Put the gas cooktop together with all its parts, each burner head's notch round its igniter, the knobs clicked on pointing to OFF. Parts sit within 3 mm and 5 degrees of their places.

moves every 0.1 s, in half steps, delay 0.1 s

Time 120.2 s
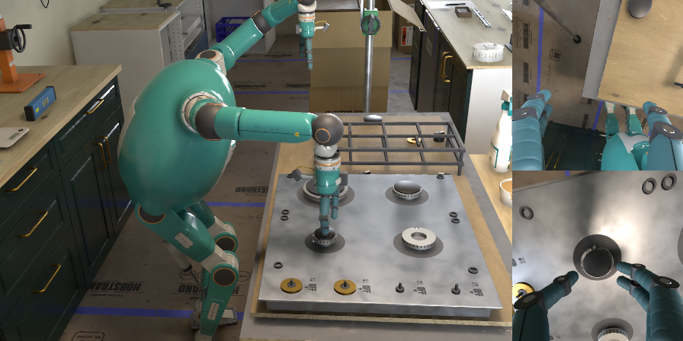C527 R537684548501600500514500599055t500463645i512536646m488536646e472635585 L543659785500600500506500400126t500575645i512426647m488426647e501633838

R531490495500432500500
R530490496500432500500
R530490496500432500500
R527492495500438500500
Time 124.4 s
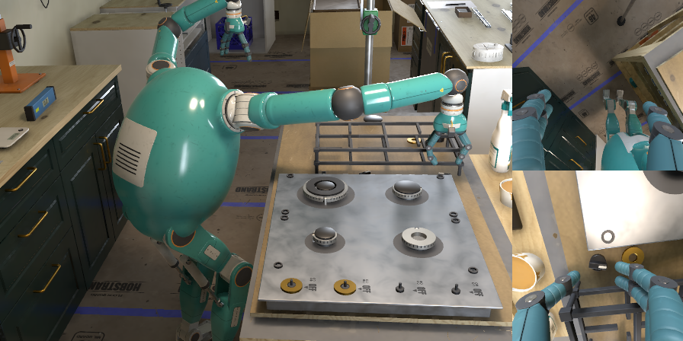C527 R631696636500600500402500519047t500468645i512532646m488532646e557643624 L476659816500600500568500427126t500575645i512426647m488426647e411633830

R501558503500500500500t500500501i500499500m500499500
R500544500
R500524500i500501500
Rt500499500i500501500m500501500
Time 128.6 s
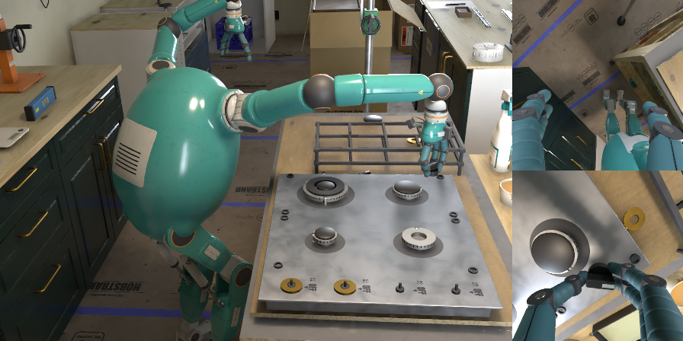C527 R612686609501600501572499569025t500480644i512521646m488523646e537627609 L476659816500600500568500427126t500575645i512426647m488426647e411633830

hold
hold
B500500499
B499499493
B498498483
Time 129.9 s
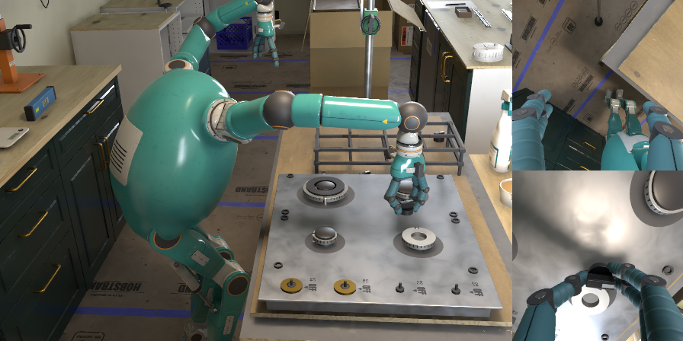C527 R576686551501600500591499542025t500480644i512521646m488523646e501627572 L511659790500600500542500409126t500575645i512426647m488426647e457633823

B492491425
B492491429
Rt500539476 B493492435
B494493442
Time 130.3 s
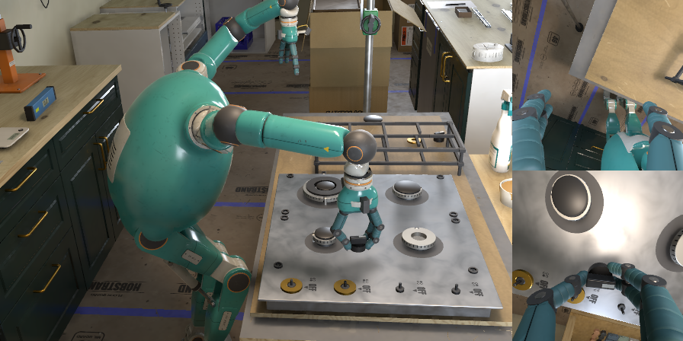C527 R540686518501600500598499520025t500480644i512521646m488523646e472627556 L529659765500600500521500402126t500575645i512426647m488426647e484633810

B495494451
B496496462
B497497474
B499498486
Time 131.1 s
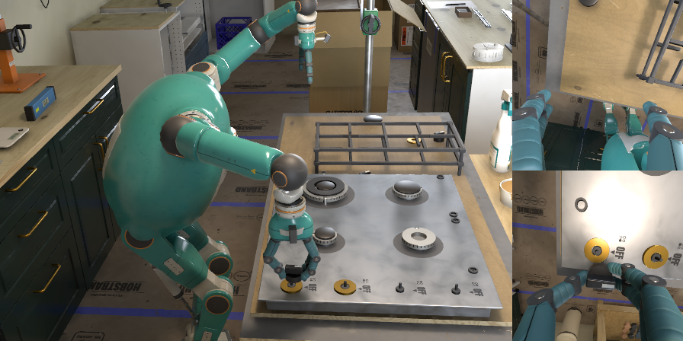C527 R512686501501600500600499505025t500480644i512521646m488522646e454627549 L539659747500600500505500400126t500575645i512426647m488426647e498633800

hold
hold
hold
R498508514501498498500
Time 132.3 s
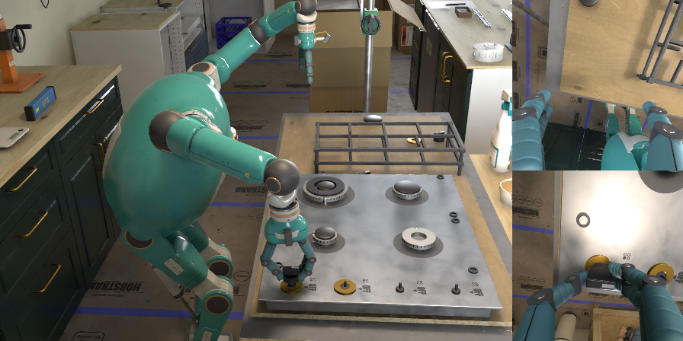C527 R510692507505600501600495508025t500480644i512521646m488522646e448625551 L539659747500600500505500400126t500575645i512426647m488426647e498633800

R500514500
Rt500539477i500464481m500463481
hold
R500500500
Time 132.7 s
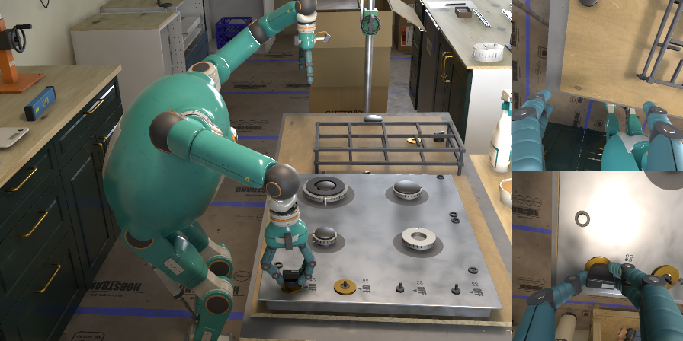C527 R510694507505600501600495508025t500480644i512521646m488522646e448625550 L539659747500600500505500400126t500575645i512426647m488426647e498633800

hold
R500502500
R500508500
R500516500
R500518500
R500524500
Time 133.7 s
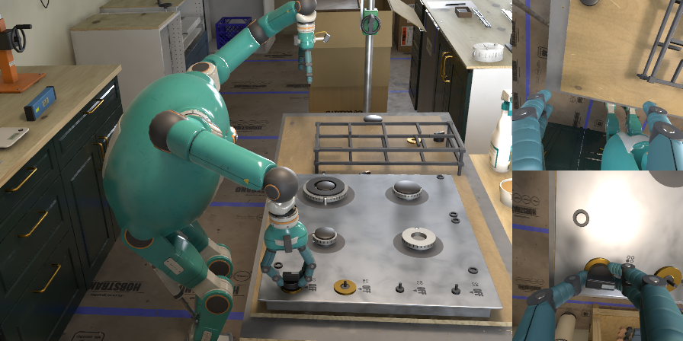C527 R510696507506600500599494508024t500481644i512521645m488523645e448625550 L539659748500600500505500400126t500575645i512426647m488426647e498633800

hold
R500524500
R502514501
R502504501
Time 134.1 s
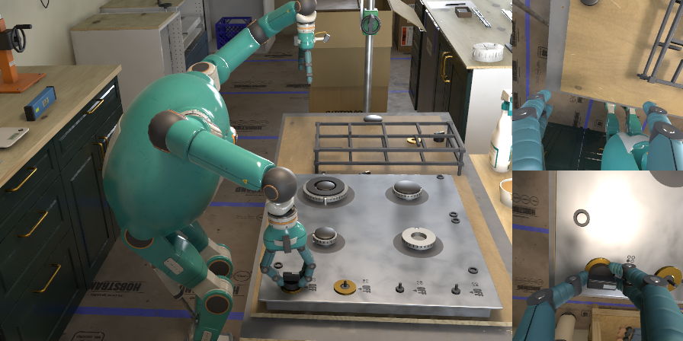C527 R510696507506600501599494508024t500481643i512522645m488523646e448625550 L539659747500600500505500400126t500575645i512426647m488426647e498634800

R500496500
R500496500
R500496500
hold
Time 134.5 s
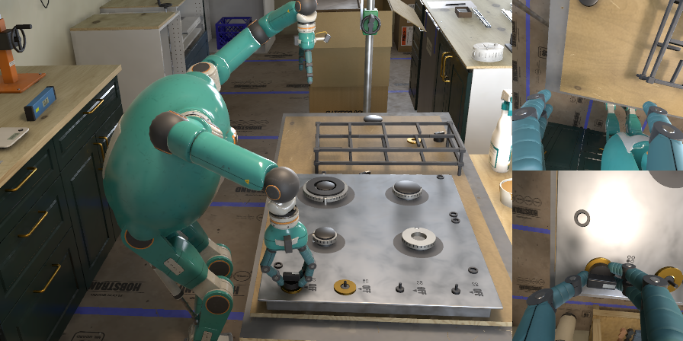C527 R510695507505600501600495508024t500481643i512522646m488523646e448625550 L539658747500600500505500400126t500575645i512426647m488426647e498633800

hold
R500498500t500522490i500481494m500481494
Rt500501500i500499500m500499500
Rt500499500i500501500m500501500
R500496500t500498500i500502500m500502500
R500484500t500498500i500503500m500503500
R501468503t500494500i500505500m500505500
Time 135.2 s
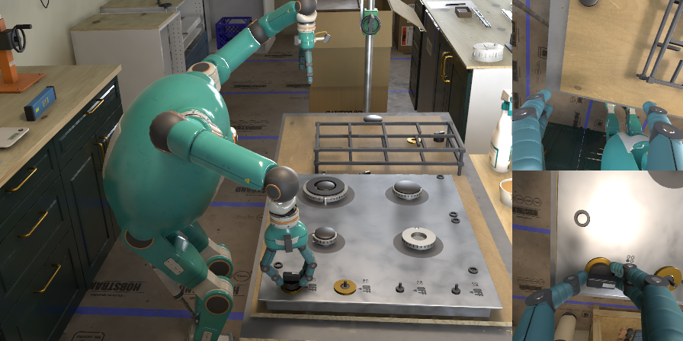C527 R510695507505600501600495508031t500478644i512525647m488526647e448625551 L539659747500600500505500400126t500575645i512426647m488426647e498633800

R503450512t500492501i500505500m500505500
R508446530m500502500
R516464565500502500500
R524488595499504502500
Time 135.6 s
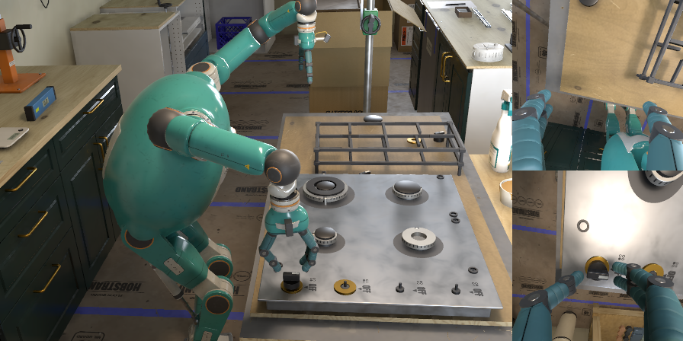C527 R512684512505600501600495508043t500470645i512530647m488531647e445622552 L539659747500600500505500400126t500575645i512426647m488426647e498633800

R526498609499506502500
R527502612502506501500
R525502611502504501500
R525504611502504501500
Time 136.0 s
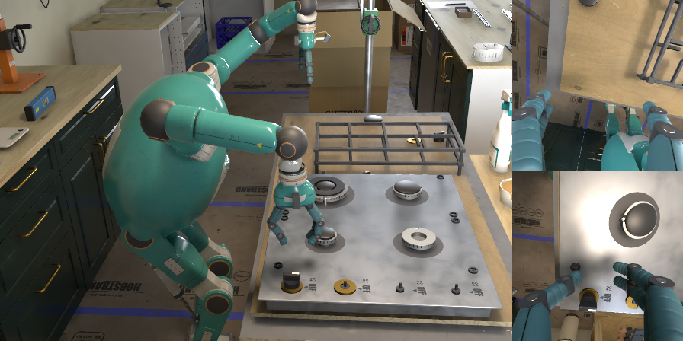C527 R517684536504600500600496504044t500469645i512530647m488530647e443618555 L539659747500600500505500400126t500575645i512426647m488426647e498633800

R525504611502504501500
R527504612502504501500e524510491
R528506610502504501500
R529506608502506501500
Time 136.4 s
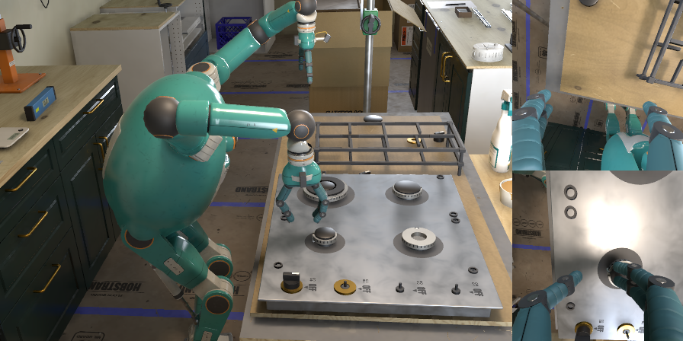C527 R523685560503600500600497501044t500469645i512530647m488530647e448620554 L539659747500600500505500400126t500575645i512426647m488426647e498634800

R526504609
R526502609502504501500
R526502609502506501500
R528504610
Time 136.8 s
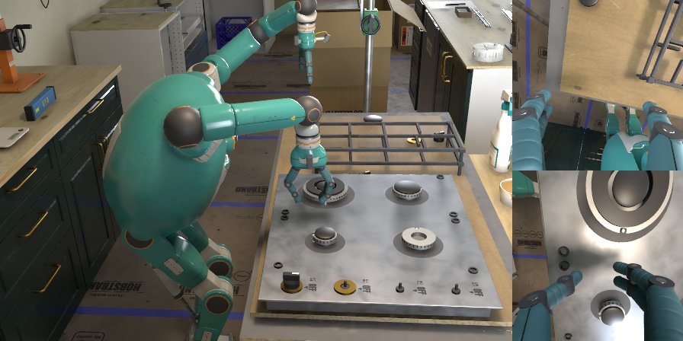C527 R529685584503600500600497498044t500469645i512530647m488530647e463628549 L539659747500600500505500400126t500575645i512426647m488426647e498634800

R528504610500504500500e632604491
R527502612500506500500e644606514
R527502612501506503500e640582541
R527506612501504503500e625546558
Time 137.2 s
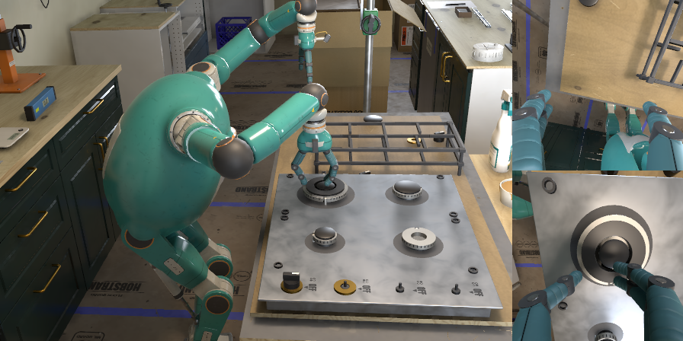C527 R534686608502600500600498494044t500469645i512530647m488530647e493649552 L539659747500600500505500400126t500575645i512426647m488426647e498633800

R528510610500504500500e604514566
R525518608500504500500e589498570
R523530603502504501500e577502571
R522540594502504501500e566518566
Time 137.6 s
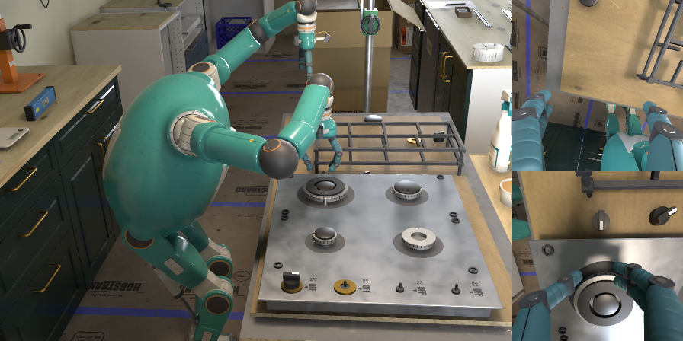C527 R540689632501600500600499491044t500469645i512530647m488530647e514651568 L539659747500600500505500400126t500575645i512426647m488426647e498634800

R516536569e548522553
R510524544500502500500e530516536
R505512522e514508518
Re503502504
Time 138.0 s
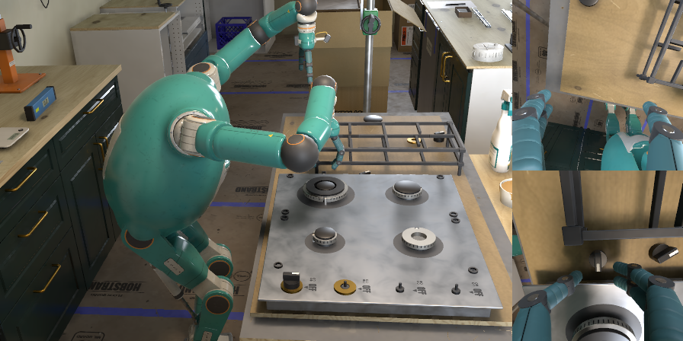C527 R543695646500600500599499489044t500469645i512530647m488530647e522654577 L539658747500600500505500400126t500575645i512426647m488426647e498633800

hold
hold
hold
R500518500502500501500t500505500i500492500m500492500
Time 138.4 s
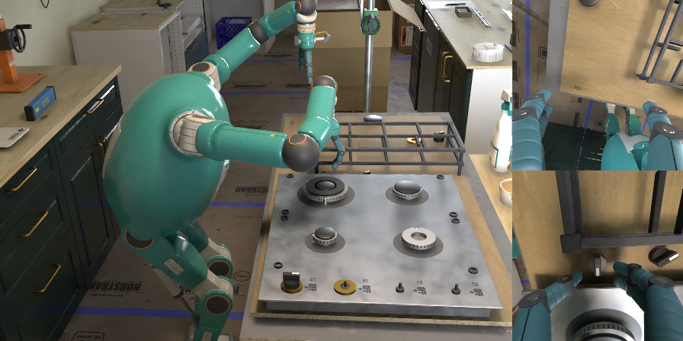C527 R544695646501600500599499489044t500469645i512530647m488530647e521654577 L539659747500600500505500400126t500575645i512426647m488426647e498633800

R500536500i500490500m500490500
R498540499t500505500i500495500m500495500
R500534500t500505500i500495500m500495500
R499520502t500505500
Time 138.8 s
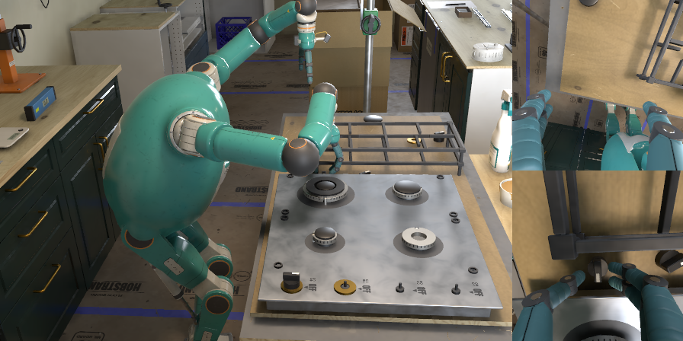C527 R543702646500600501599500489031t500475645i512523647m488523647e521658576 L539659747500600500505500400126t500575645i512426647m488426647e498633800

Rt500505499i500496499m500495499
Rt500516494i500487496m500487496
Rt500501500i500501500m500500501
Rt500500502i500499501m500499501
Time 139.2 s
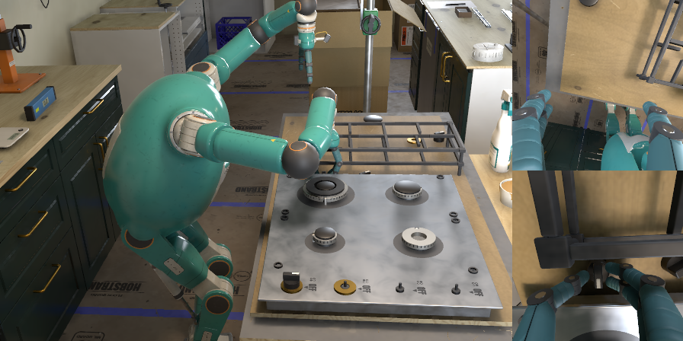C527 R543704646500600501599500489012t500486643i512514645m488514645e521658576 L539659747500600500505500400126t500575645i512426647m488426647e498633800

Rt500495503i500503502m500503502
Rt500513495i500489497m500489496
Rt500503500i500497500m500497500
Rt500502501i500497501m500496501
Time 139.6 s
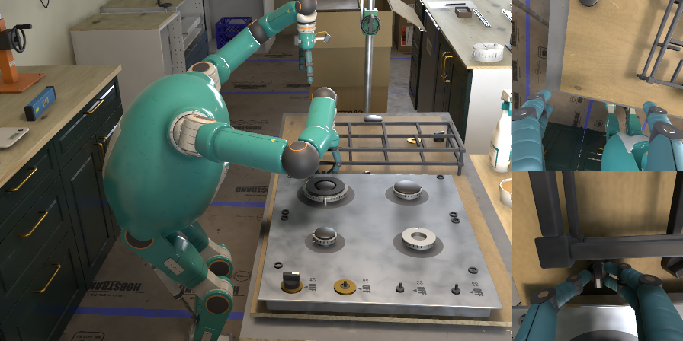C527 R543704646500600501599500489009t500487643i512513645m488513645e521658576 L539659747500600500505500400126t500575645i512426647m488426647e498633800

Rt500508497i500493498m500493498
Rt500524487i500481491m500481491
Rt500535476i500472484m500472484
R500498500t500533477m500473484
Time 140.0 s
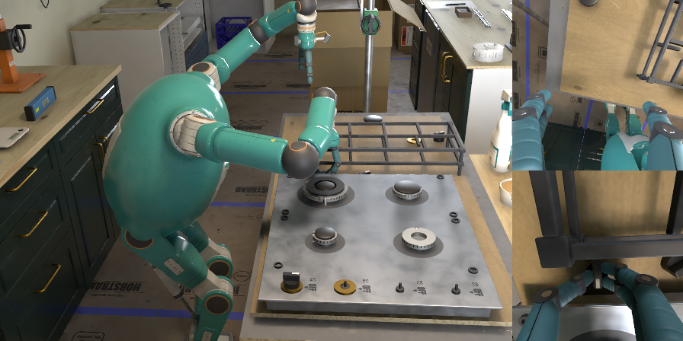C527 R543704646500600501599500489007t500488644i512512646m488511646e521658576 L539659747500600500505500400126t500575645i512426647m488426647e498633800

R500484500t500533477i500472484m500472484
R501464498i500471484
R502442492t500532478m500471484
R501430478500496500500e489458490
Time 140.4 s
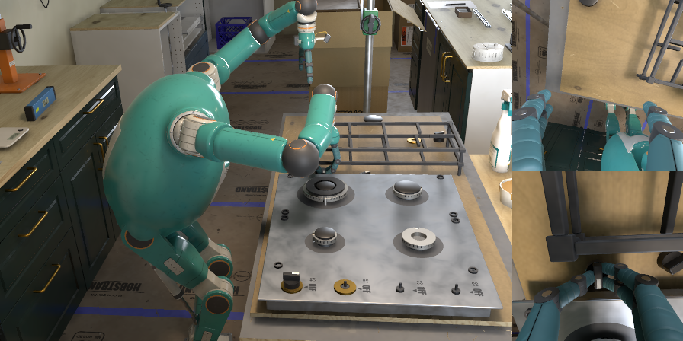C527 R543698646500600501599500489006t500489643i512512646m488511646e521655576 L539659747500600500505500400126t500575645i512426647m488426647e498633800

R502432448500484500500e464442463
R501444417500472500500e443448443
R502458397500466500500
R500472390500464500500
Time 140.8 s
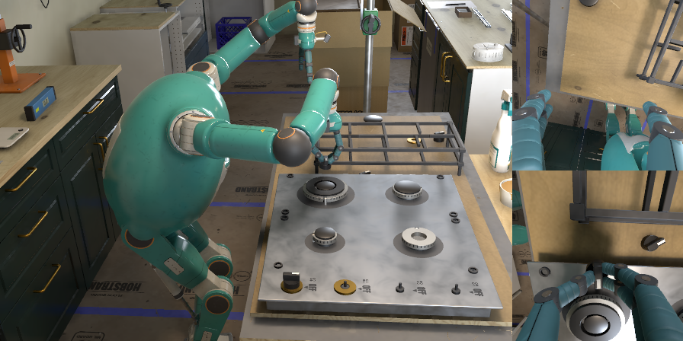C527 R544685633501600501600499504006t500489643i512512646m488511646e510645565 L539659747500600500505500400126t500575645i512426647m488426647e498634800

R502484386500464500500
R502496386500464500500
R500500385498464499500
R500500385498462499500
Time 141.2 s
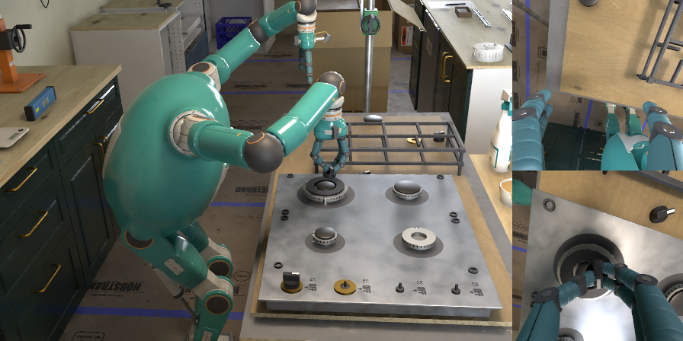C527 R544682608501600501595499530006t500489643i512512646m488511646e492642553 L539659747500600500505500400126t500575645i512426647m488426647e498633800

R503502384500462500500
R503502384500462500500
R502500386498462499500
R503500384498462499500
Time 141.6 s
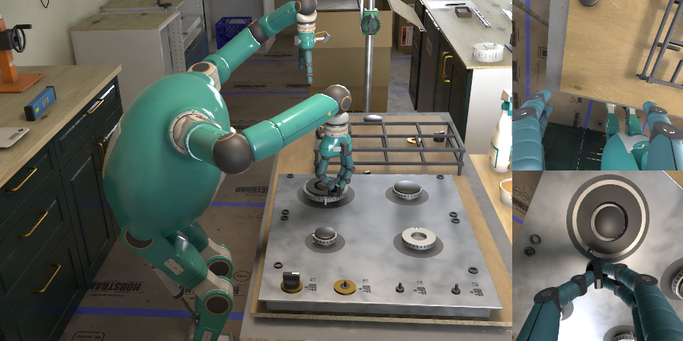C527 R544682582501600502583499555006t500489643i512512646m488511646e477638548 L539659747500600500505500400126t500575645i512426647m488426647e498633800

R502500386498464499500
R501500384498462499500
R501500384498462499500
R503502384500462500500
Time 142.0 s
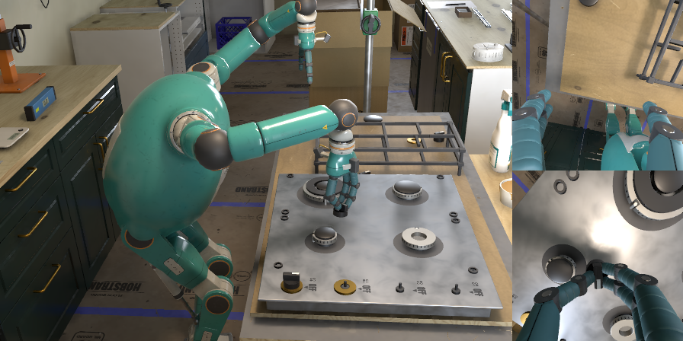C527 R545682557501600501565499576006t500489643i512512646m488511646e471635548 L539659747500600500505500400126t500575645i512426647m488426647e498633800

R501504384498462499500
R500504385498462499500
R502504386498462499500
R504506387498462499500
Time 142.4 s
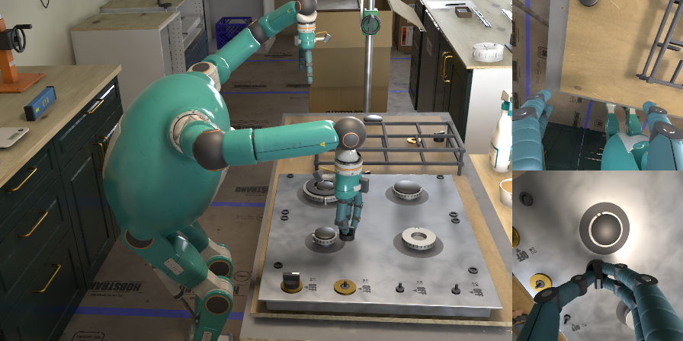C527 R545683532501600502542498591006t500489643i512512646m488511646e474637548 L539659747500600500505500400126t500575645i512426647m488426647e498633800

R504506396498466499500t500532479m500471483
R505506405497468501500e564524514
R503504422497474501500e568518520
R505500443498480499500
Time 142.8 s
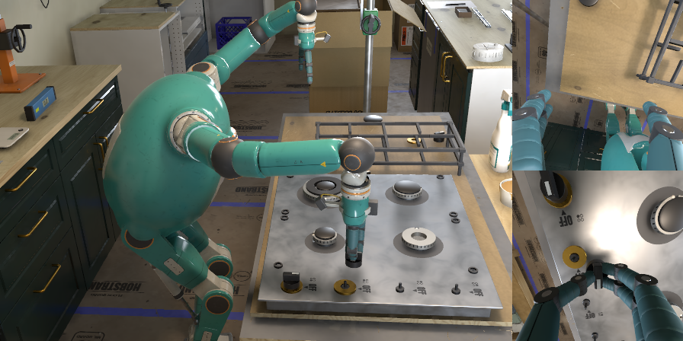C527 R545684509501600501518498598006t500489643i512512646m488511646e487643550 L539659747500600500505500400126t500575645i512426647m488426647e498633800

R503502466498488499500
R503500488497494501500
hold
hold
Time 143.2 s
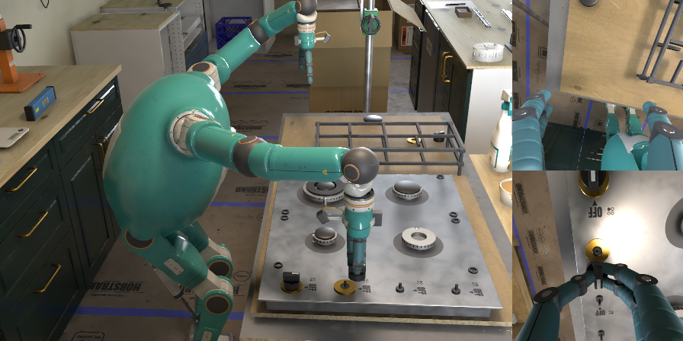C527 R545685503501600501511499599006t500489643i512512646m488511646e493644553 L539659747500600500505500400126t500575645i512426647m488426647e498633800

R502500501
hold
hold
R489502499504500500500
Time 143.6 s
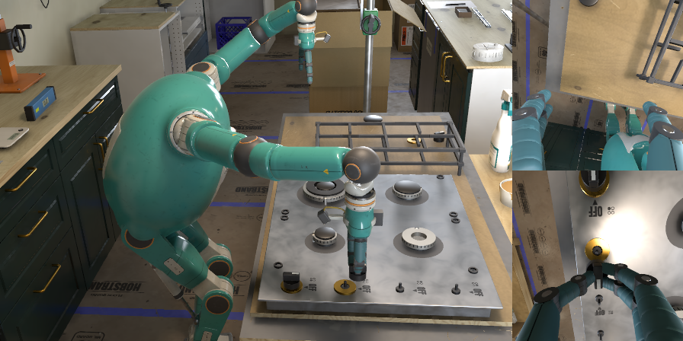C527 R546685503500600501511499599006t500489643i512512646m488511646e493644553 L539659747500600500505500400126t500575645i512426647m488426647e498633800

R471504500510502498500
R467504500512502497500
R475504502510500498500
R488506503506500501500
